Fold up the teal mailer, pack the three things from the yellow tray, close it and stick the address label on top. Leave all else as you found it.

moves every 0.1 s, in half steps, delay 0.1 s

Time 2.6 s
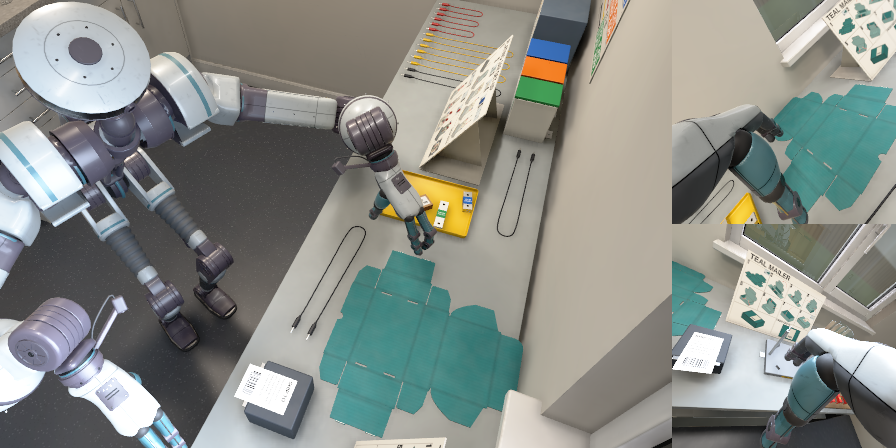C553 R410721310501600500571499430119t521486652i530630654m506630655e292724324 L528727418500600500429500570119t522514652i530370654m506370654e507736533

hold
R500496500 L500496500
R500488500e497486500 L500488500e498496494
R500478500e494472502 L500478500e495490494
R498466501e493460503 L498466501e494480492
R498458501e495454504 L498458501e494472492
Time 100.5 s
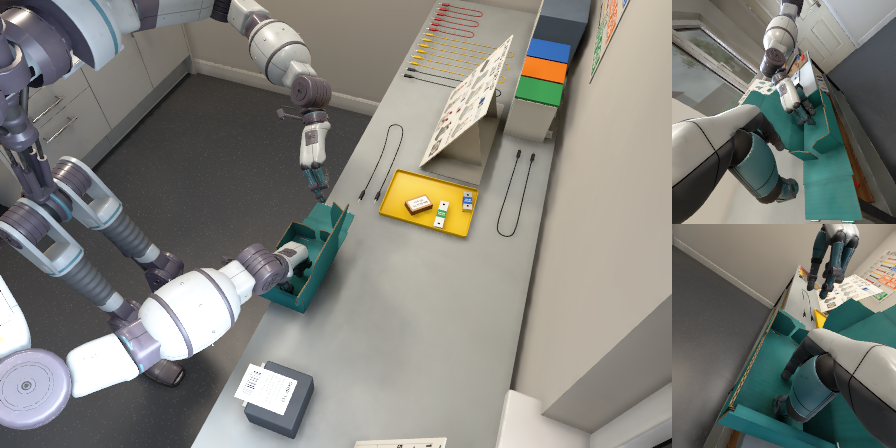C553 R465770412506600499551498586015t521533653i523583655m509554593e371691315 L484742465528592472512526596034t521479653i522404655m508446593e414675595

L518528468476516476500t500499500i500502500m500499500
L522528467474514477500t500494499i500506499m500500499
L527528470477510480500t500503500i499497500m500500502
L532526477479506483500
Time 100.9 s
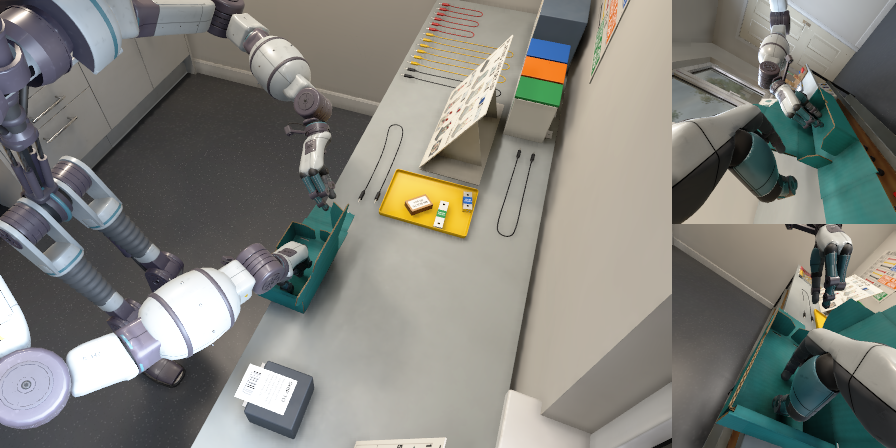C553 R465770412506600499552498586015t521533653i523583655m509554593e371691315 L488745457539580454529537588026t521475653i522410654m508446592e410688592

L534518485484504490500t500504501
L528514493i500497501
L527506499497500500500
L527504499i499497501
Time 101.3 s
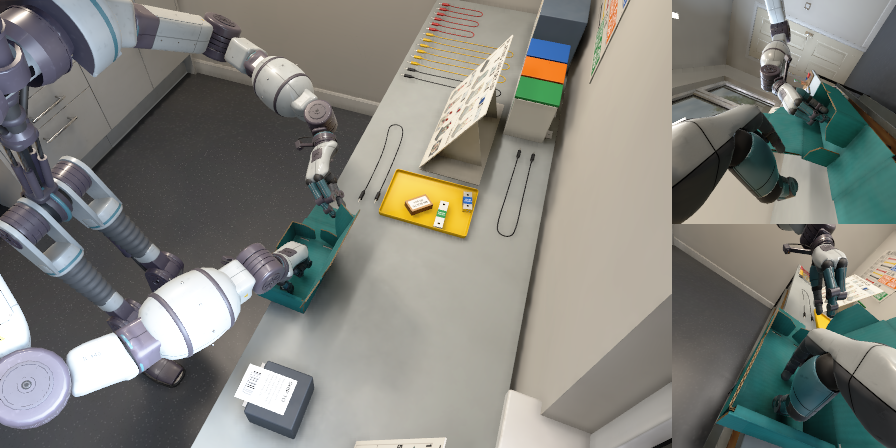C553 R465770412506600499551498586016t521533653i523583655m509554593e371691315 L493748454542570443536545582030t521477653i522409654m508446593e406702586

L526506497498498501500i499497500e512504490
L526506494e513504487
L528506493498500501500i499496500
L531506491498500501500
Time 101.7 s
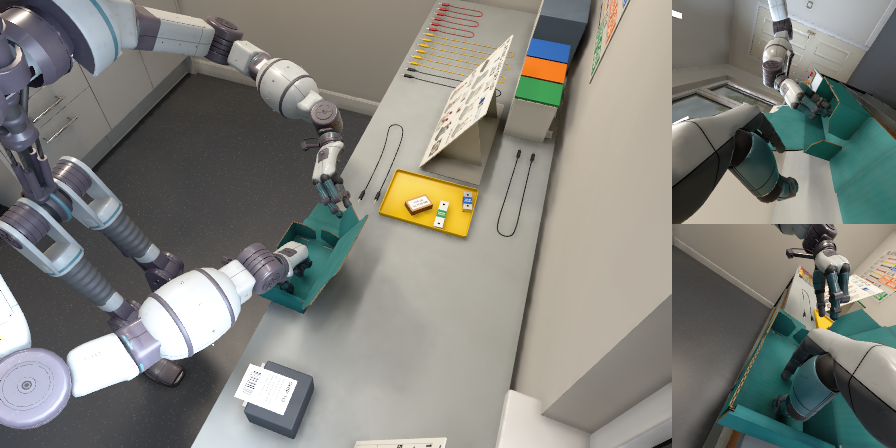C553 R465770412506600499552498586015t521533653i523583655m509554593e371691315 L497749454542570443535546582030t521478654i522409655m508446593e408703583

L527510489498498504500
L526512484497496502500i499497500
Rt503495501 L526512482497494502500
L528514480497494502500
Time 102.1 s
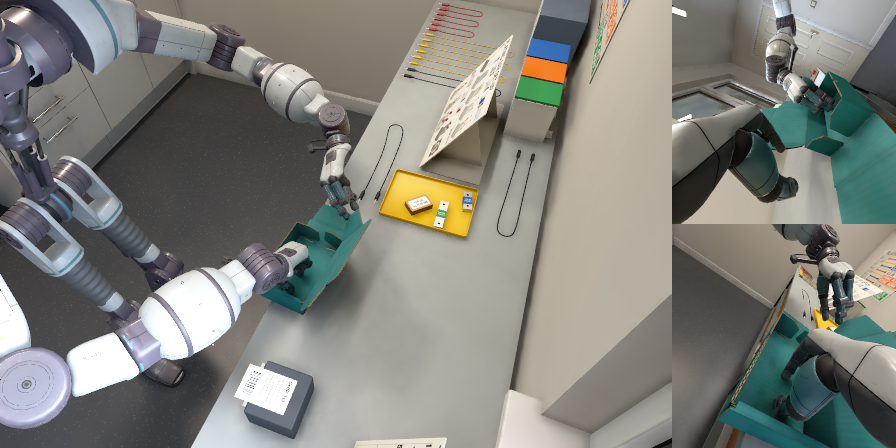C553 R466770412506600499551498586016t520533653i523583655m509554593e371690315 L502749452542569441534548581031t521478654i522407655m508446593e410706579

L520510484497496502500
Rt505496501
L489496512507500499500i499496501
Rt506496501 L464484539518502501500e503428562
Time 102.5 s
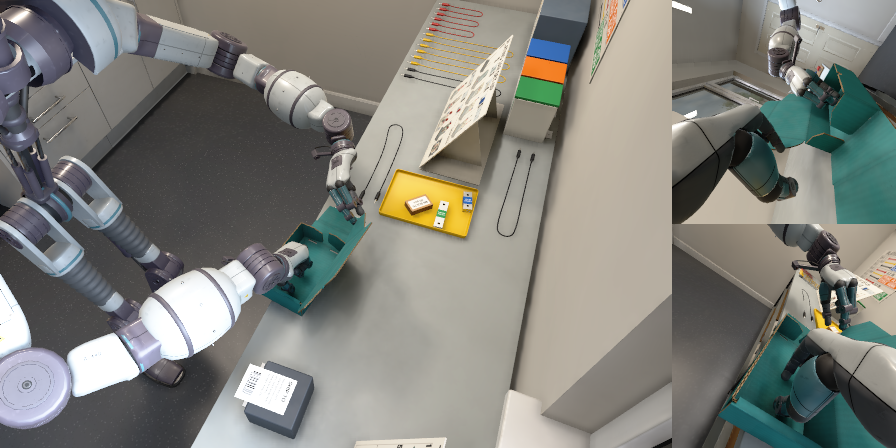C553 R466770412506600499551498586016t519532653i523583655m509554593e371690315 L506751450543568441531550581031t521478654i522407654m508446593e410710575

L445480559527504502500i499497500e501394584
L437490568531504503500i500501500e497386582
Rt506497502 L436504567531502503500i500503500e492392570
Rt507497502 L437518566531498503500e492396560
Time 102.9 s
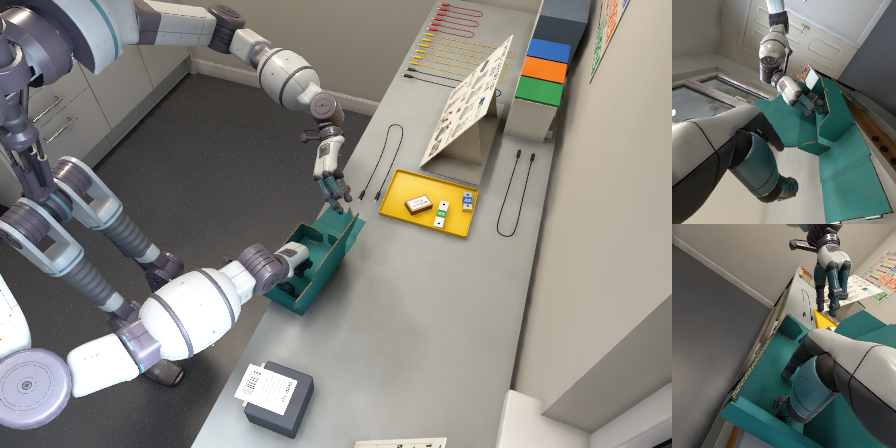C553 R466770412507600499551498586016t520532653i523583655m509554593e371691315 L496748460542577452532537587032t521478654i521404655m508446593e410692589

L439526564531498506500e493402549
L439526564531496506500
Rt508497502 L456518548524498504500
L478512523
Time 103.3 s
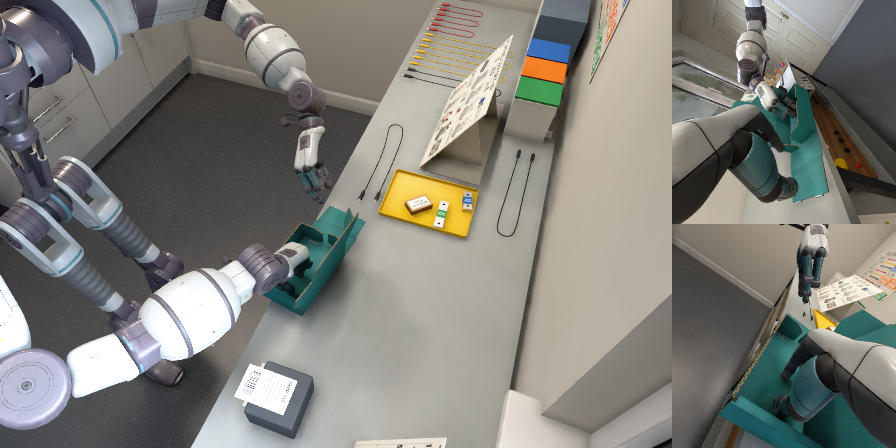C553 R466770411507600499551498586016t520533653i523583655m509554593e371691315 L482752475540586470530518594031t521478654i521406655m508446593e408672600

hold
hold
Rt508496501
hold
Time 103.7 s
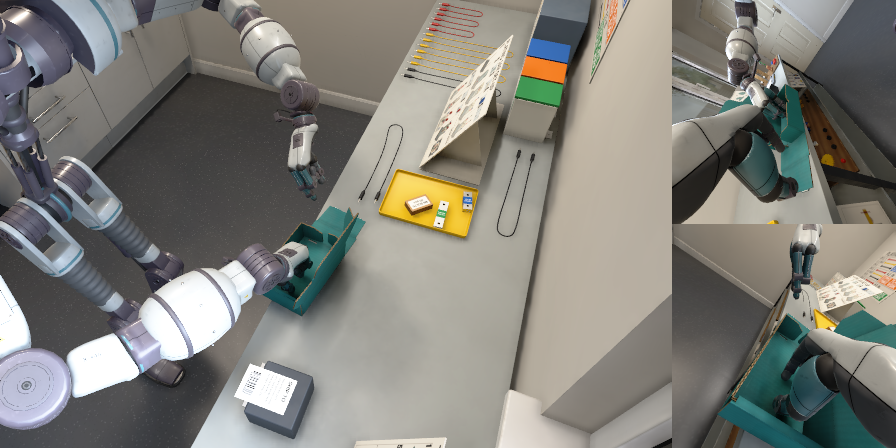C553 R466770411507600499551498586016t520533654i523583655m509554593e371691315 L479753478540588475529514595031t521478654i521406655m508446593e408668601

Rt508496501
L514498492502492509500
Rt509497501 L531490478505482519500
L546484468507476528500
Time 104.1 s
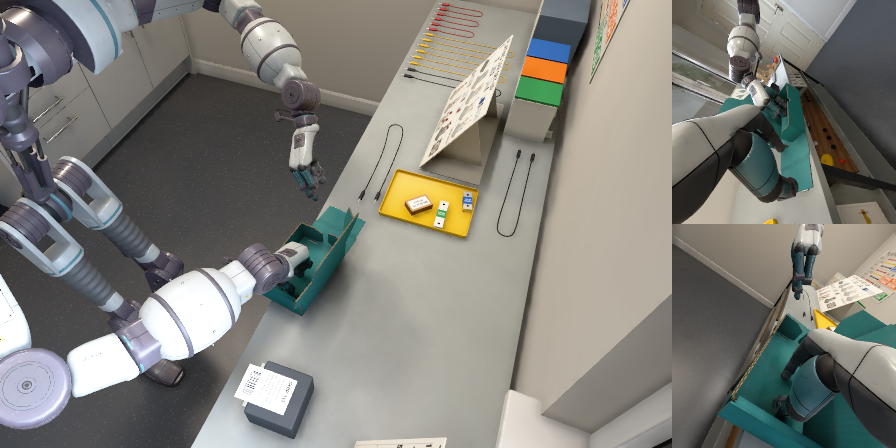C553 R466770411507600499551498586016t520532653i523583655m509554593e371691315 L480753477537590477525514596031t521478654i521406655m508446593e408669601

L551482464507474531500
L551482464507472531500
Rt509497502 L551482464507472531500
L551482464507472531500
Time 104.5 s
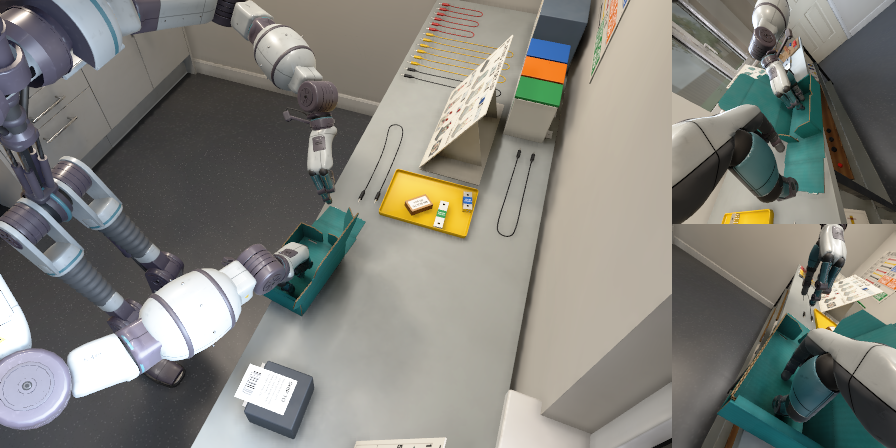C553 R466770411507600499551498586016t521533653i523583655m509554593e371691315 L489749471521597486505513599031t521478654i521406655m508446593e415677594

L551482464507474531500
L551482464507474528500
L551482464507472528500
L548482464508472529500
